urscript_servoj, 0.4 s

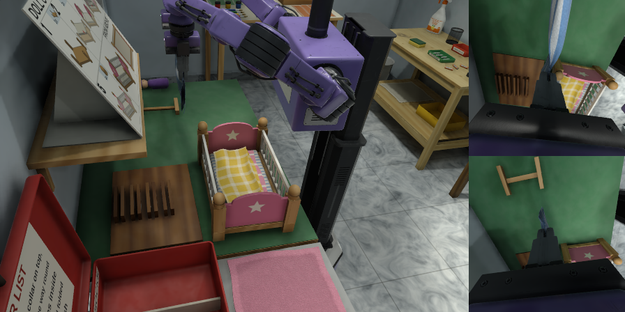R joints 127 40 75 100 -23 -116 1, 468 -142 302, 1 0 -100, -100 -9 -1, 3. L joints 130 24 73 95 91 108 -55, 453 46 301, 1 1 -100, -100 -8 -1, 3. Torso joints 674. Base. Camera 445 1026 793, -13 -76 -63, -99 12 5
servoj([2.2139, 0.6928, 1.3126, 1.7429, -0.3938, -2.0266, 0.0249]) # right
rq_move(248) # right
servoj([2.2673, 0.4186, 1.2766, 1.6571, 1.5847, 1.8780, -0.9534]) # left
rq_move(247) # left
set_torso([0.674])
set_base([0.000, 0.000, 0.0000])

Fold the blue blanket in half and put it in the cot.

servoj([2.2351, 0.6805, 1.3121, 1.7182, -0.3440, -2.0651, 0.0370]) # right
rq_move(244) # right
servoj([2.2864, 0.4088, 1.2796, 1.6291, 1.5982, 1.9176, -0.9854]) # left
rq_move(255) # left
set_base([0.000, 0.000, -0.0002])
